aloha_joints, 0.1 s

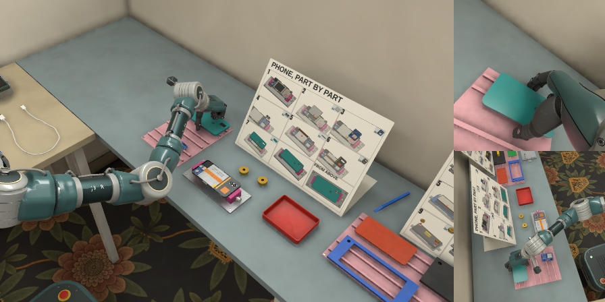R joints 61 17 -46 60 31 -67 35, 755 -95 840, 3 10 -99, 100 -8 2, 84, tips 15 -3 124, 24 96 126, 6 96 125, -10 41 63, -22 40 57. Torso joints 629. Base. Camera -52 -857 1798, 54 46 -71, 65 -76 0
[1.058, 0.298, -0.798, 1.053, 0.549, -1.164, 0.614, 0.87, 0.015, -0.003, 0.124, 0.024, 0.096, 0.126, 0.006, 0.096, 0.125, -0.010, 0.041, 0.063, -0.022, 0.040, 0.057, 0.629, 0.000, 0.000, 0.000]

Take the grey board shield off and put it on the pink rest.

[1.065, 0.302, -0.794, 1.065, 0.552, -1.182, 0.615, 0.87, 0.015, -0.003, 0.124, 0.024, 0.096, 0.126, 0.006, 0.097, 0.125, -0.010, 0.041, 0.065, -0.022, 0.040, 0.058, 0.629, 0.000, 0.000, 0.000]
